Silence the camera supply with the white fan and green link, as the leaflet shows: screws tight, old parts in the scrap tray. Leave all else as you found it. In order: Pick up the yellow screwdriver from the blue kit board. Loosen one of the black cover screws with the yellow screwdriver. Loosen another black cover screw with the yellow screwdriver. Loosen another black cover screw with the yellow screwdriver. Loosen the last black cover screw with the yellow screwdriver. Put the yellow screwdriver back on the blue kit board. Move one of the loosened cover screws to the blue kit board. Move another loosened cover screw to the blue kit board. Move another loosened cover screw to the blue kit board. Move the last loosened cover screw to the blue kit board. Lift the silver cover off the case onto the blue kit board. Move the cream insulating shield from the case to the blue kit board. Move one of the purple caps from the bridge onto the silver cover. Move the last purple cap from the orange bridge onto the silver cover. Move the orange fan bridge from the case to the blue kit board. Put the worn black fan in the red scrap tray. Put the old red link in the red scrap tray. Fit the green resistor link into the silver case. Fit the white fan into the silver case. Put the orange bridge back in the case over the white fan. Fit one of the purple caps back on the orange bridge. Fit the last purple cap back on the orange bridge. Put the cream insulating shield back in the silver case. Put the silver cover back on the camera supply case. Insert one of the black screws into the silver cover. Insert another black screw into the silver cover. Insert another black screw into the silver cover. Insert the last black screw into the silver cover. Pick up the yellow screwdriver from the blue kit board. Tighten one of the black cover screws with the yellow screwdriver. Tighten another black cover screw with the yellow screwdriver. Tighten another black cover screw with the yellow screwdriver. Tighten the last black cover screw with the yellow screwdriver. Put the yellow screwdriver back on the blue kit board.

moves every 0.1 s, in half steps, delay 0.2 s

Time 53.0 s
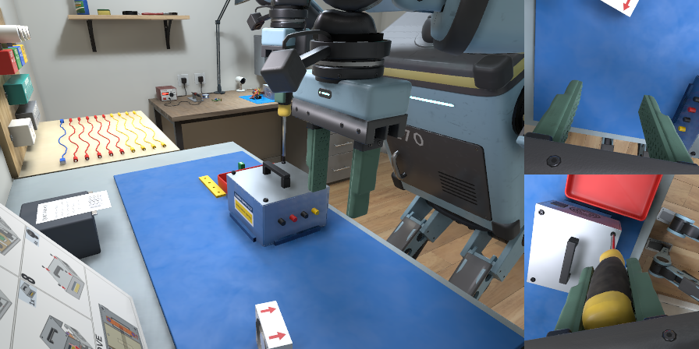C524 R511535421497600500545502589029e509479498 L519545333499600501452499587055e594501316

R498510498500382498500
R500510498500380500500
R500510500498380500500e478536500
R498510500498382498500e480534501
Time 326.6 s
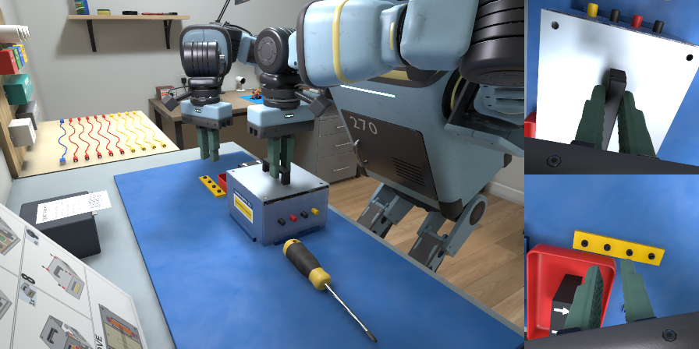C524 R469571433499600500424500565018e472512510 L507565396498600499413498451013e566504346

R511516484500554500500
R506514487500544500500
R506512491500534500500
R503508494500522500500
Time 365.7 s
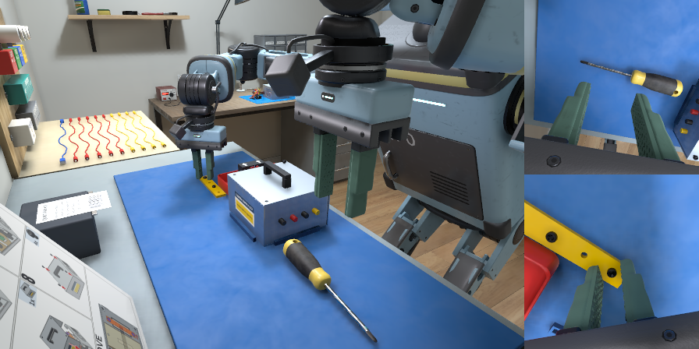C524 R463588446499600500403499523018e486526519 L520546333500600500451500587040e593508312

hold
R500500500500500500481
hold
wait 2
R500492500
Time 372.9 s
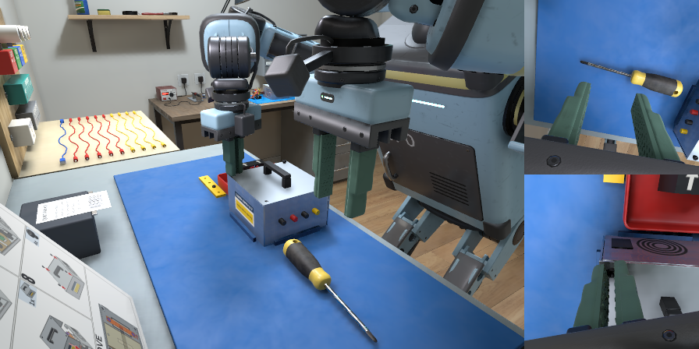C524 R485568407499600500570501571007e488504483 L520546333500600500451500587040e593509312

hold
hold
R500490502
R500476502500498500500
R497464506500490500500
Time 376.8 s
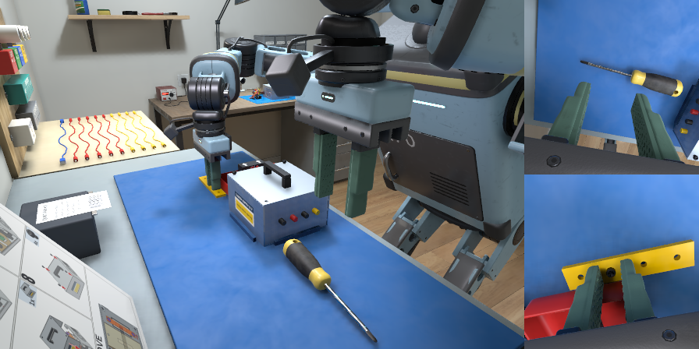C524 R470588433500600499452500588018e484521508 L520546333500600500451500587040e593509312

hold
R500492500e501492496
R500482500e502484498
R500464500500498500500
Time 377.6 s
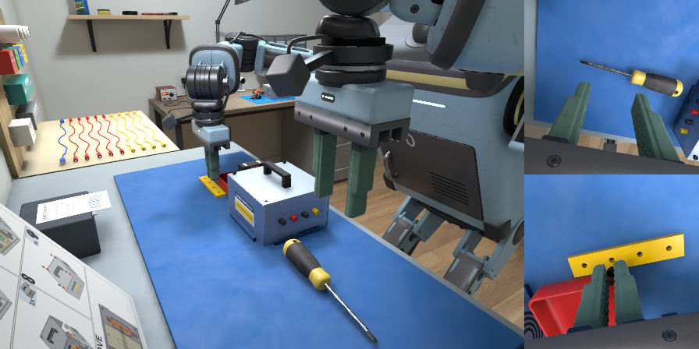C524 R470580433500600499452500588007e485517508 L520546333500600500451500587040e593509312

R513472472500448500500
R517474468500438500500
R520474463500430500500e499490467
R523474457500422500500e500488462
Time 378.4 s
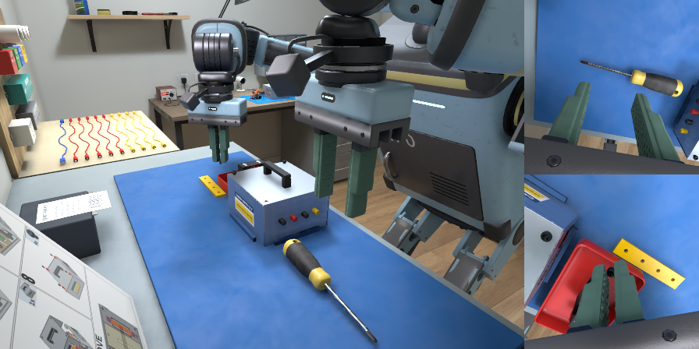C524 R477566420499600500402499518007e485512496 L520546333500600500451500587040e593509313

R526482452498410500500
R526482452500410500500e506498452
R526484454500410500500e508494451
R526486454500408500500e510496455
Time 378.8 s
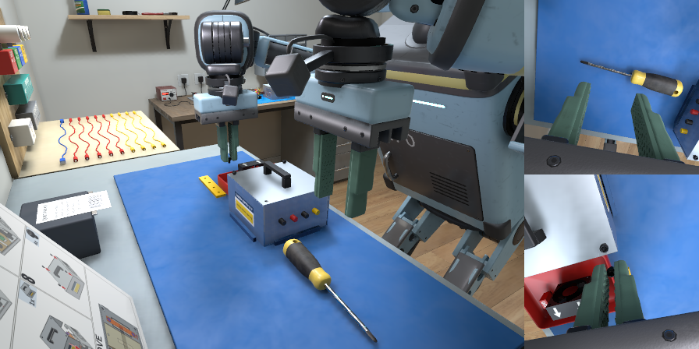C524 R483562409500600500413499451007e485513486 L520546333500600500451500587040e593509313

R526488454500408500500
R526490452500410500500
R524492451498410500500
R524492453498410500500
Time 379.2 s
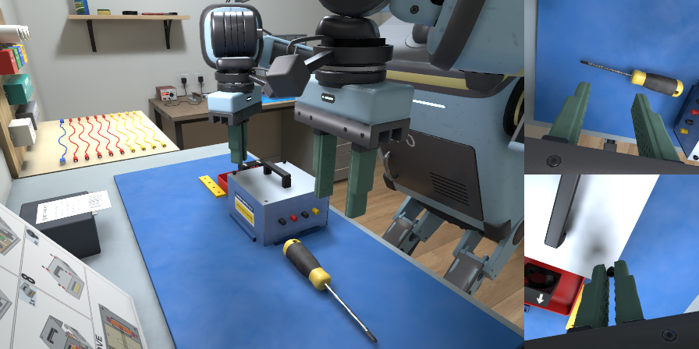C524 R489558399500600500465500406007e487512475 L520546333500600500451500587040e593509313

R526494456500412500500
R523498457500416502500
R521502461500424502500
R518504466500434500500
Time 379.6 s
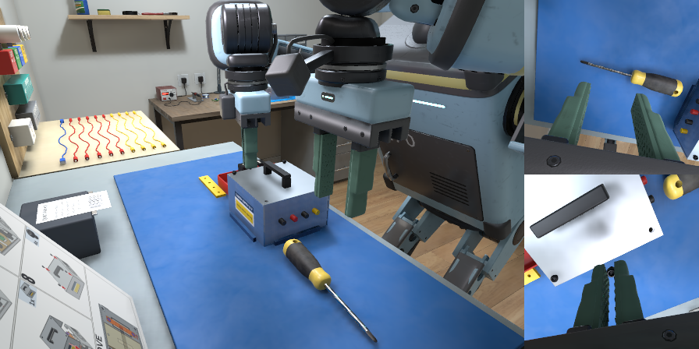C524 R494557388500600500532500405007e490514464 L520546333500600500451500587040e593509313

R517508470500444500500
R514512476500454500500
R511518482500464500500e507508483
R506524487498476500500e504506490
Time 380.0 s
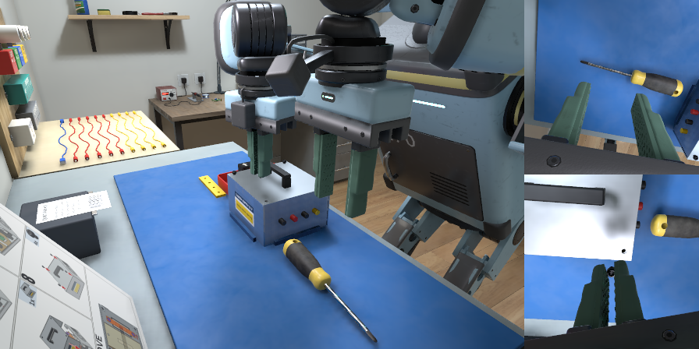C524 R499557380499600500574500433007e493516456 L520546333500600500451500587040e593509313

R503528494498488500500
R500524500
R500506500500500500500
hold
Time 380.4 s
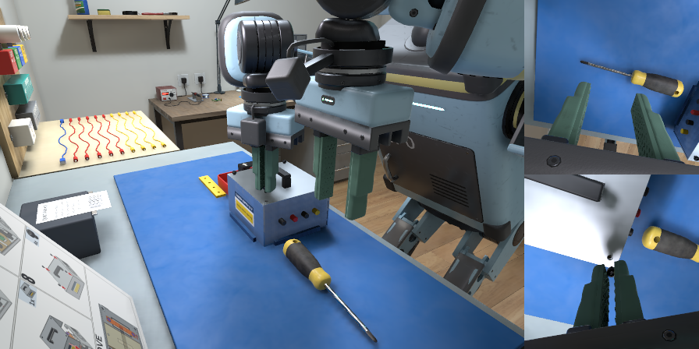C524 R500563378500600500586500449007e494518454 L520547333500600500451500587040e592510313

R500500500
hold
R500504502
R501512504
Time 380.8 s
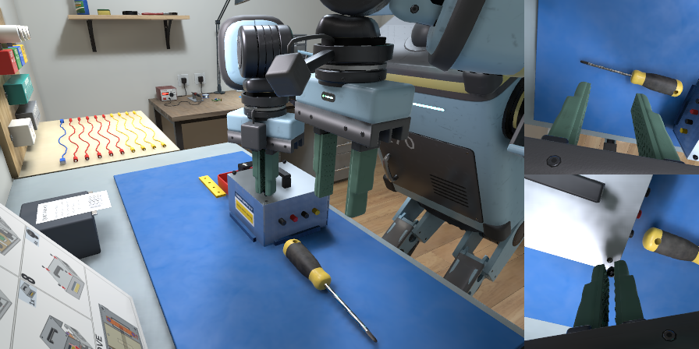C524 R500564377500600500586500449007e494518454 L520546333500600500451500587040e593509313

R501516504
R502518502
R500514502
hold
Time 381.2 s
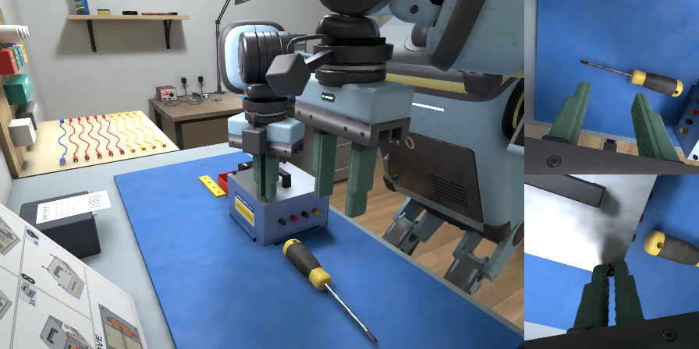C524 R501566378499600500586500449007e493519454 L520546333500600500451500587040e593509313

R500502500
hold
hold
R500500500500550500500
R500502500500600500500
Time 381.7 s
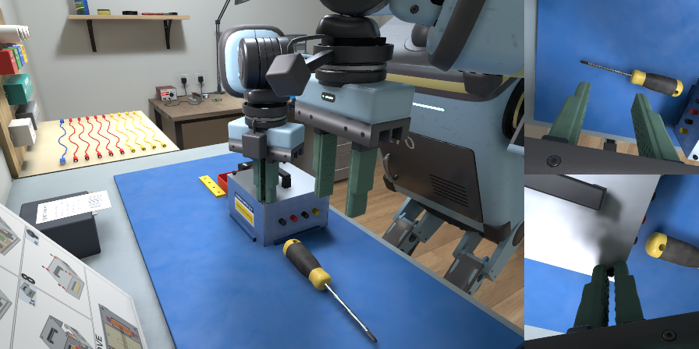C524 R500568378499600499586500449007e493520455 L520546333500600500451500587040e593509313

R500502500500614500500
R500502500500616500500
R500502500500616500500e501488504
R500502500500616500500
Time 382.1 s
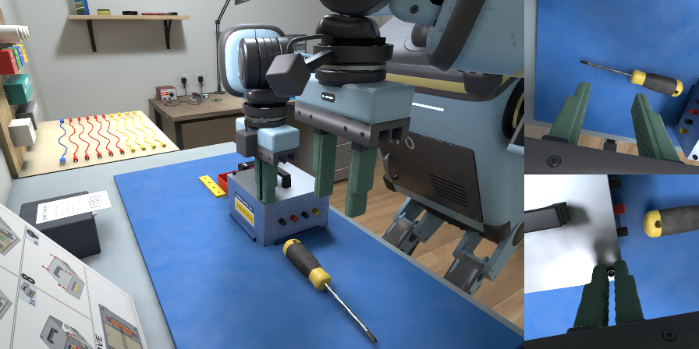C524 R500568378499600499543500410007e493520455 L520546333500600500451500587040e593509313

R502502500500616500500
R502502500500616500500e504484501
R502502500500616498500
R502502500500616500500
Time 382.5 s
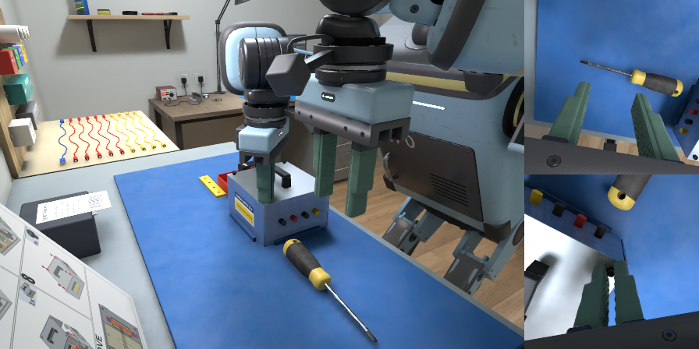C524 R500568378499600500457499410007e494517455 L520546333500600500451500587040e593509313

R502502500500616500500
R502502500500616500500
R502502500500618500500e506480499
R502502500500618500500
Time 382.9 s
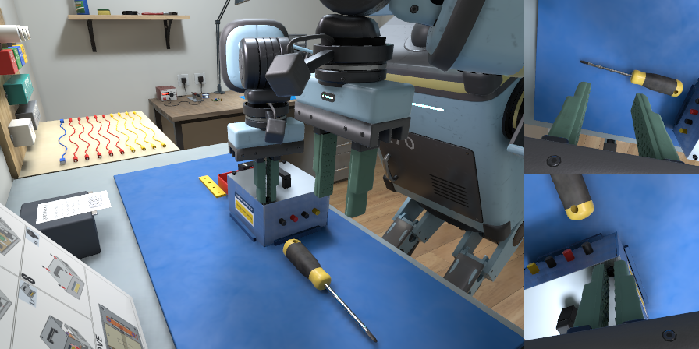C524 R500568379499600500403499476007e494514455 L520546333500600500451500587040e593509313

R502502500500616500500
R502502500500616500500
R502502500500616500500
R500502500500616500500e511476496
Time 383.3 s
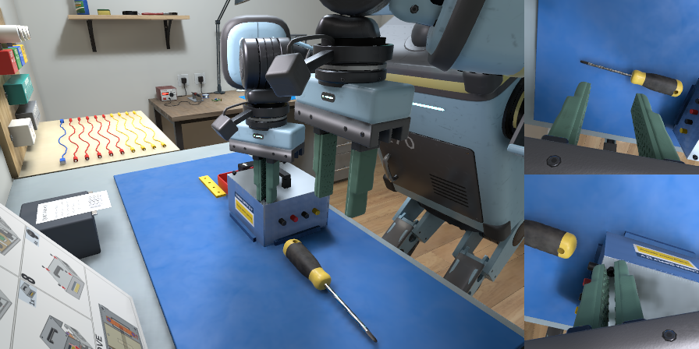C524 R501568379499600499420500560007e496510455 L520546333500600500451500587040e593509313

R500502500500616498500
R500502500502616500500
R500502500502616500500
R500502500500608500500
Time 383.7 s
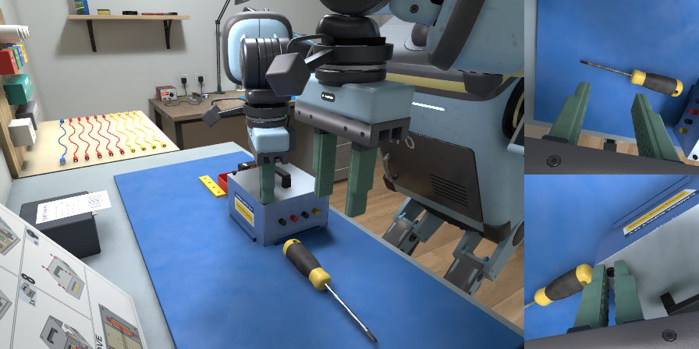C524 R501568378500600499497501600007e497506455 L520546333500600500451500587040e593509313

R500498500500568500500
R502496500
R502494500
hold
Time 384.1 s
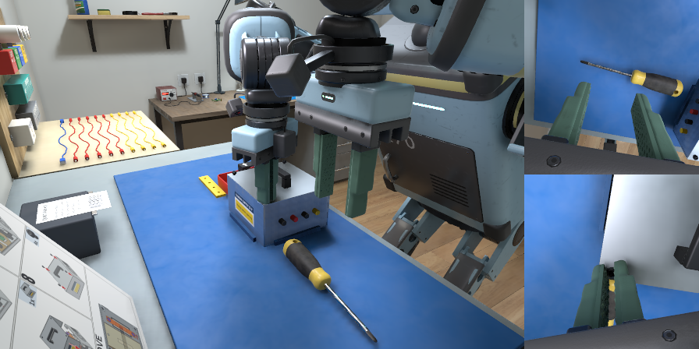C524 R501568378499600499564501577007e499502454 L520546333500600500451500587040e593509313

hold
R500494500500500500511
hold
hold
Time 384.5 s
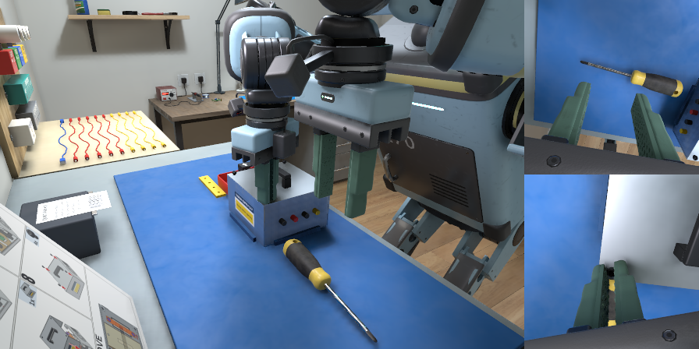C524 R501568378499600500565501576007e499502454 L520546333500600500451500587040e593509313

hold
hold
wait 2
R500488500 L500502502500496500510
R500476502500498500540 L499502504498490500500
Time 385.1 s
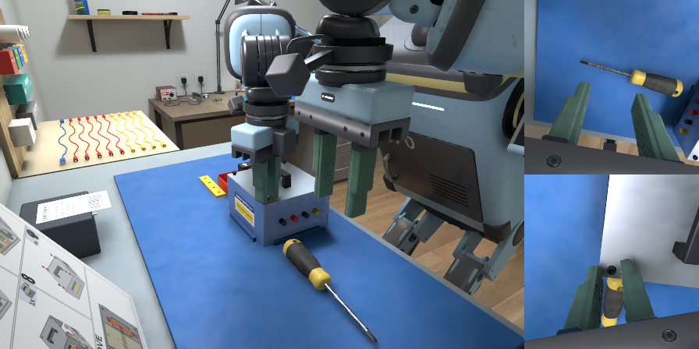C524 R501567378499600500565501576018e500502454 L520546333500600500451500587040e593509313

R499466506500488500540 L501504508496482497500
R498462510500478500540 L500506514494474497500
R499464516500466500533 L497510520492464499500
R498470522500454500500 L496512522490456498500
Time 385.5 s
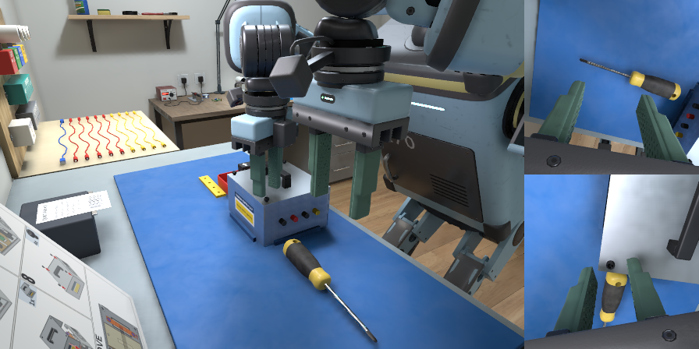C524 R501562379499600500562501579037e500500455 L520546334501600499444501583050e592509313

R498470526500442500500 L498514524488452498500
R497468530500434500500 L498516524486450498500
R496466534500424500500e488492535 L498516524486448500500e481486517
R496466538500416500500e488494536 L498516526486448502500e481484519
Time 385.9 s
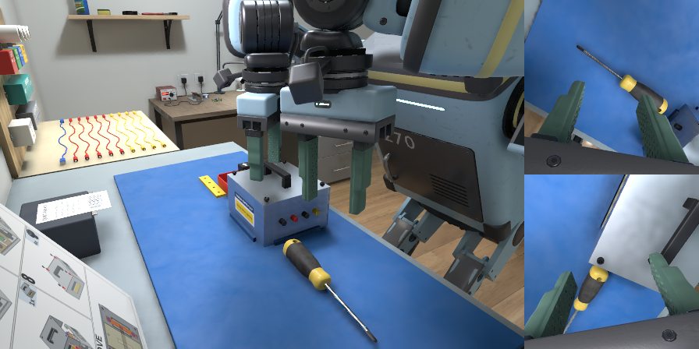C524 R500555383499600500532501595070e498498460 L519549339504600492421508561050e588508315

R497466540500412500500e485498538 L498518526485448504500
R497466542500410500500e485502538 L498520526485448504500
R497468542502410500500e486504536 L498520526485448504500
R497470540502410500500e486508536 L498524524485450506500
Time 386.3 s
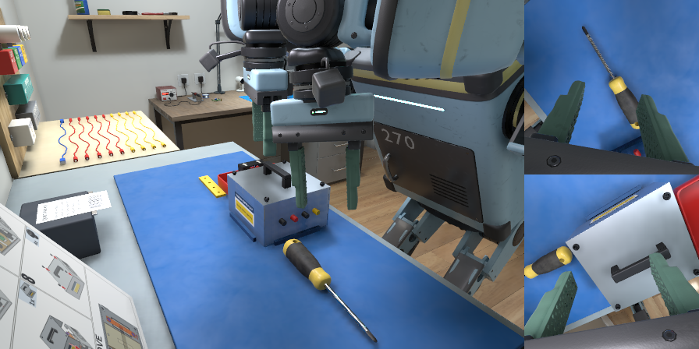C524 R500547392499600499471501596070e495497468 L519553344508598483404512524050e584505319

R497470540500410498500e488504535 L498526524485450508500
R497472540500410498500 L498530524485450508500
R497470540500408500500 L498534524485454508500
R497472542502408500500 L498542522485460508500
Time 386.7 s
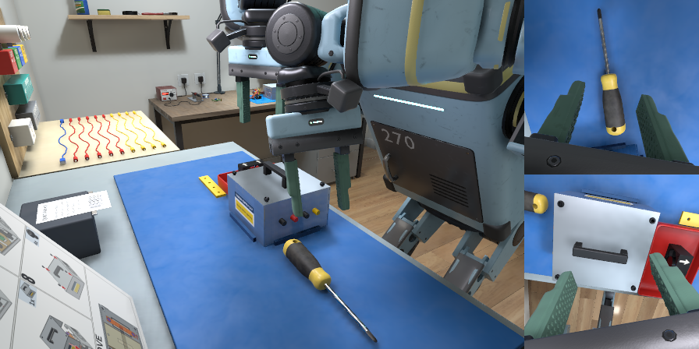C524 R499541401500600499416500555070e492498476 L519558350512596476402508484050e579504324

R497472540502410500500 L498552514491474505500
R495474540500410500500 L499560506495486503500
R495474540500410500500e496500534 L500552502
R497474540500410500500e504486537 L500534502
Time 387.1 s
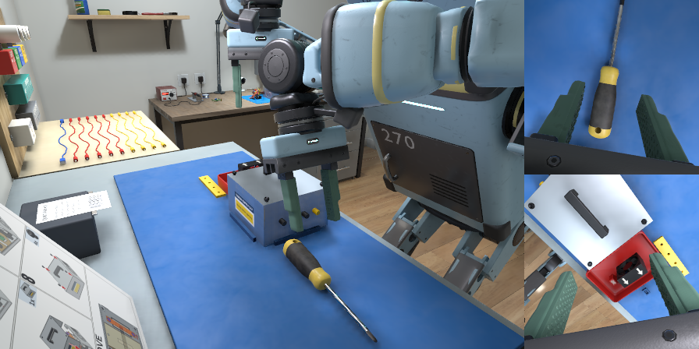C524 R499534410499600500401499488070e490500483 L518568354515594470410501456050e573506327

R499474542500410500500e502490535 L502516500500500500500
R497474542502408500500e501494533
R497476540502408500500e503492533
R497476540500410500500e501500531
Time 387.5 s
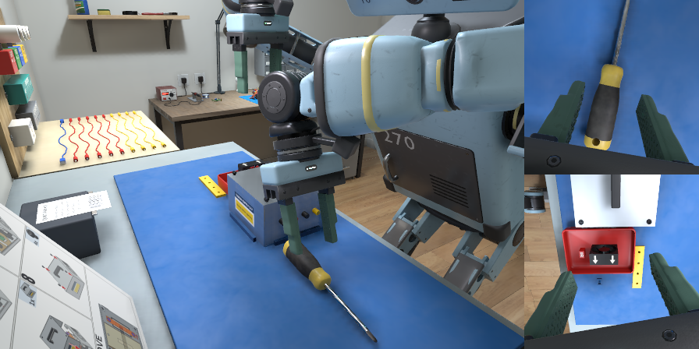C524 R498528419499600499431499428070e490499491 L518576355516594469411500454050e571510327

R497476540500410500500e503498533
R497478540502410498500e505494531
R497478540502410500500e502502527
R495480540500412500500e503500529
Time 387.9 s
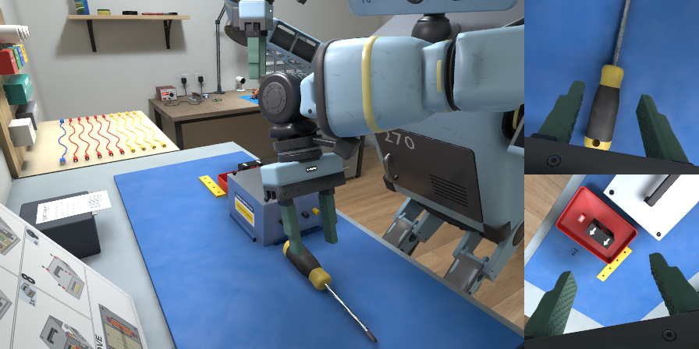C524 R498523428499600499493499400070e490499499 L518576355516594470411500454050e571510327

R496484536500420500500e505498529
R499484532502430500500e501504520
R499488528502440500500e499506516
R498492522500448500500e505498521
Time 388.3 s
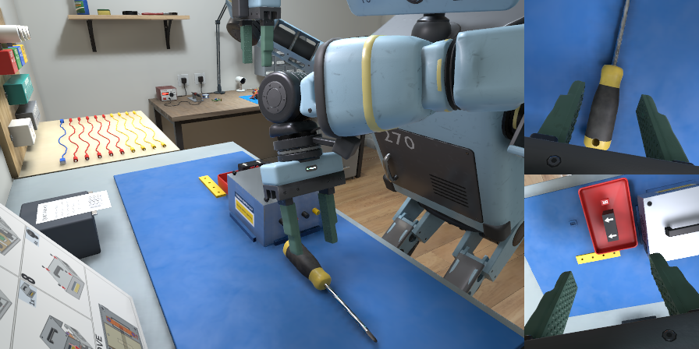C524 R497519437499600499556499417070e491498506 L518576355515594470411500454050e571510327

R499496518500458500500e505496517
R500498514500468500500e504498513
R499500508502480500500e502500511
R499502506502488500500
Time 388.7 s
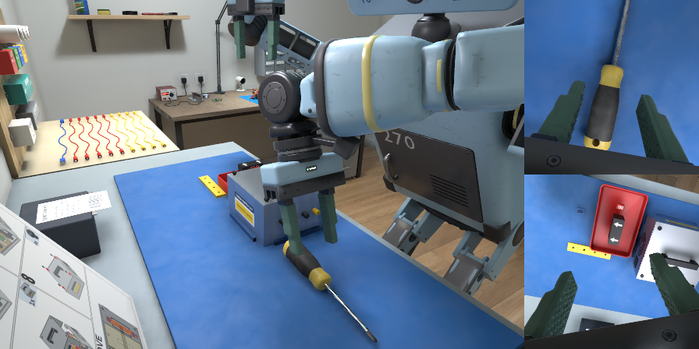C524 R497517442499600499584500446070e491499510 L518576355515594470411500454050e571510327

hold
hold
hold
L500508498
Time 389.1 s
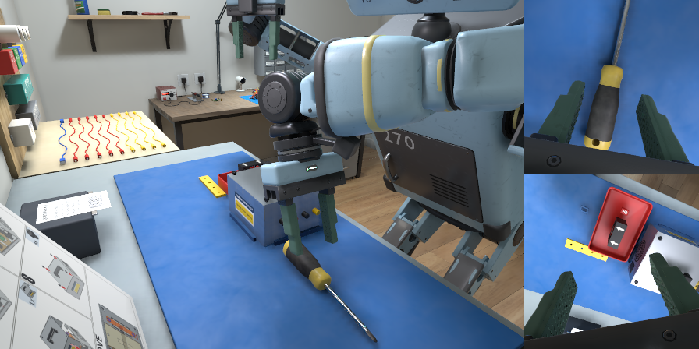C524 R497517444499600500589501455070e492499511 L518576355515594470411500454050e571510327

L503516494
L506530489500502500500
L509540485
L509544483e504516490
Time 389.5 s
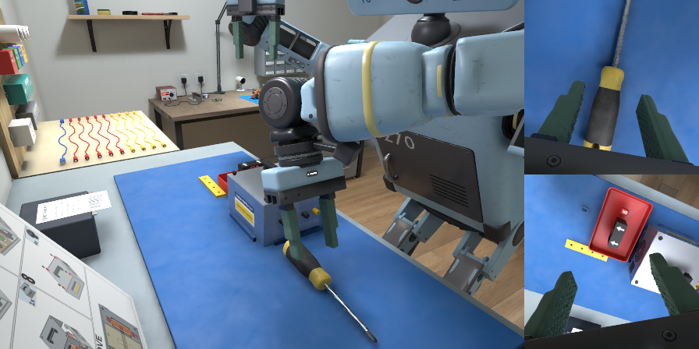C524 R497517444499600500589501455070e492499511 L518578354515594470411500454050e572511327

L509542485
L506530491
L503520494
hold
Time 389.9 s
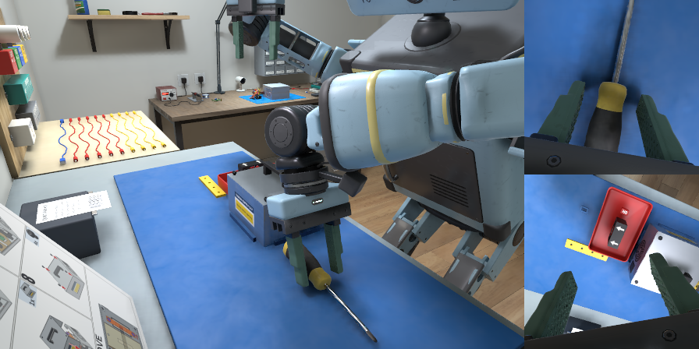C524 R497517443499600500589501455070e492499511 L520588350515594469411500455050e572514324

hold
L500500500500500500460
L500500500500500500460
L500500500500500500460
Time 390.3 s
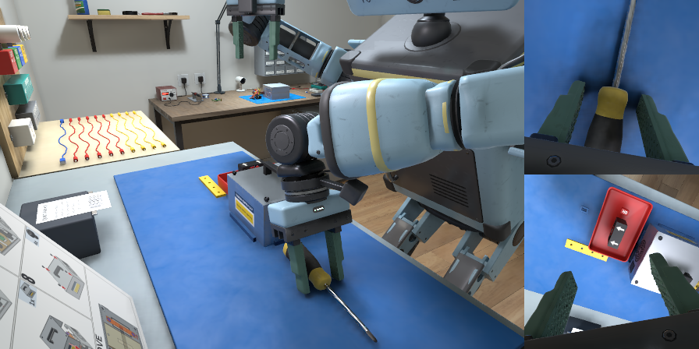C524 R497517443499600500589501455070e492499511 L520589350515594469411500455050e573516324

L500500500500500500470
hold
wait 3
R498500498500504500500 L500488500
R497500495500510500500 L500474500
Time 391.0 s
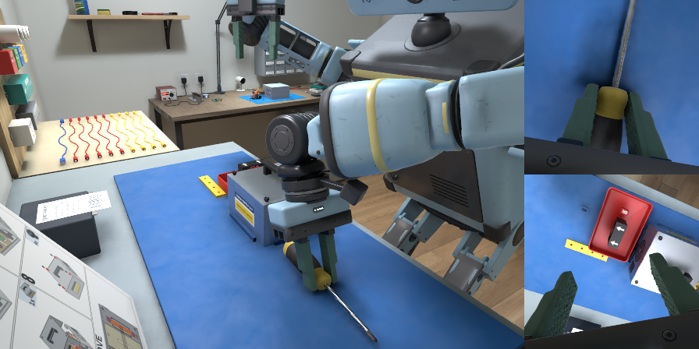C524 R497517443499600500589501455070e492499511 L520589350515594469411500455026e573516324

R495500493498518500500 L498452500
R492500488498526500500 L495436503501498504500
R489498484500536500500 L485428516502494512500
R487498480500546500500 L475430528503490521500
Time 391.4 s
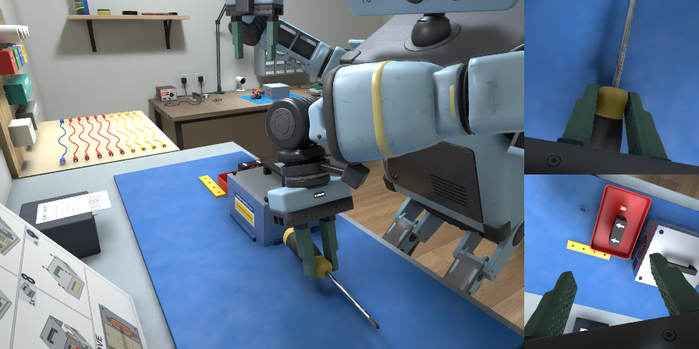C524 R496517442499600499584500446070e492499510 L520582350515594470411499455026e574513324

R484500477500556500500e506482487 L465434539507488530500e511462510
R480500474500566500500e509480485 L457436548510484536500
R479498470500574500500e508480479 L452438555511482540500
R477498466498582500500e506482475 L448442558515480543500
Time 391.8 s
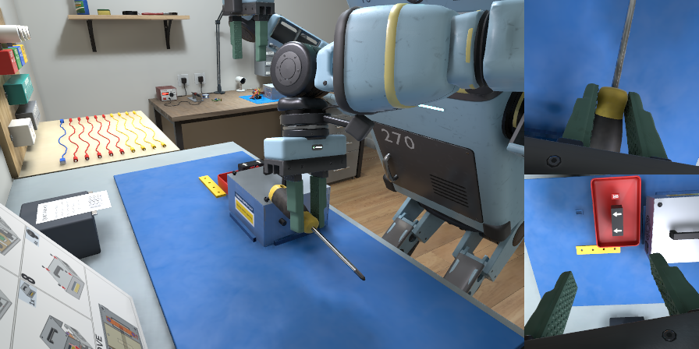C524 R492517438500600500558500418070e492496507 L514566357499597474416485447026e576506325

R476498463498586502500e507482473 L445446560519478544500
R474500463500588502500e509480469 L445450560519480544500
R474500463500588500500e510480467 L447454560521480544500
R476498463498588500500e510482467 L447458560525482543500
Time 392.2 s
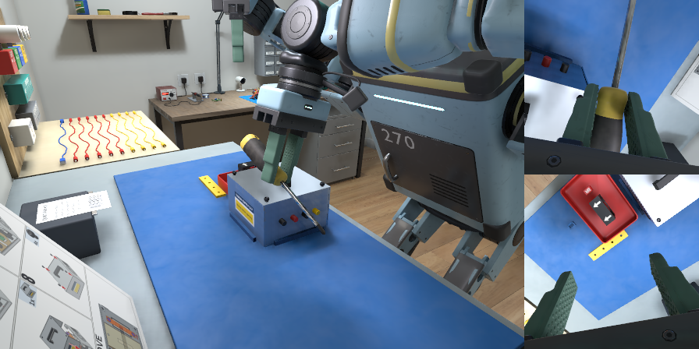C524 R487516430499600499498499400070e494492502 L502554370471594483434468432026e576500328

R476498463498588500500e510484467 L447460560528482541500
R474500463498588500500e510486463 L449464560530482540500
R474498463498586500500e512486464 L449466560532484540500
R475498465500584500500 L449470562534486538500
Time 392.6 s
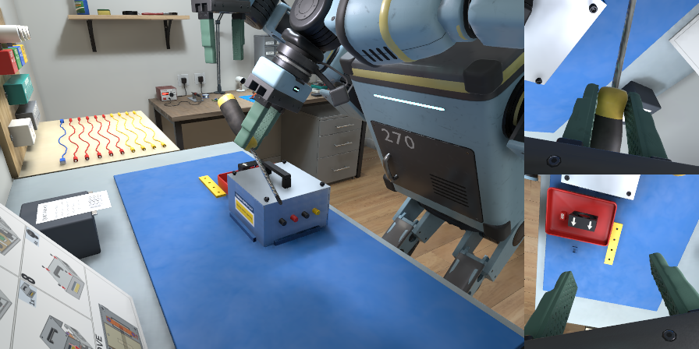C524 R481516422500600499436499423070e496488494 L491544383444583494456465417026e575498330

R479498468500578500500 L447474560534488536500
R481500470500570500500 L449480560534490536500
R482500475498560500500 L452488559537492535500
R485500479498550500500 L456500554535494530500
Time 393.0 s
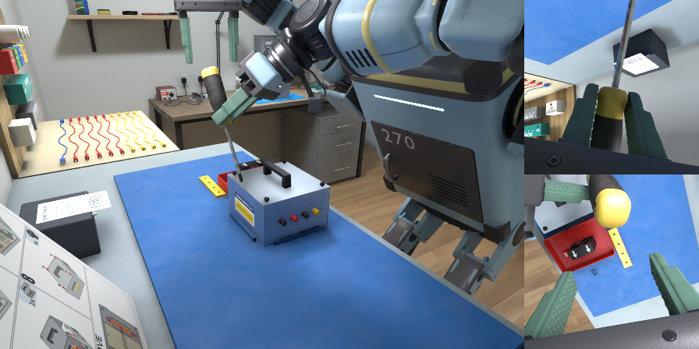C524 R476515414500600499403499475070e499485485 L479538397423564507474478406026e571502332

R489500484500540500500 L464516543528494525500e470554509
R492500487500530500500 L474528534523496520500e474552510
R495500493500520502500 L486530520514498513500e483546503
R497500495500512502500 L494526509505500505500
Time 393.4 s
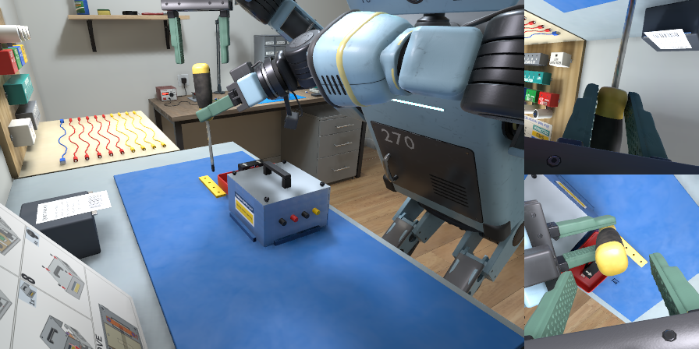C524 R473515410500600498401500511070e500485479 L471540408411543516481496402026e563512335

R498500498500506500500 L498514502
hold
hold
hold
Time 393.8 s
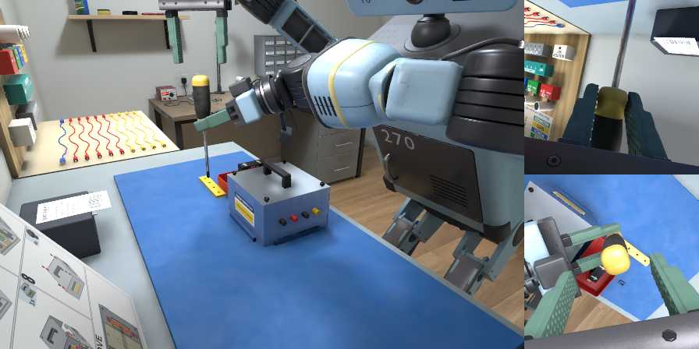C524 R472515409499600498402500519070e501485478 L469544410410539517481500402026e561519336

R498510502
R496524501e494502509
R496544501e489508514
R498558502e485516518
R498568502
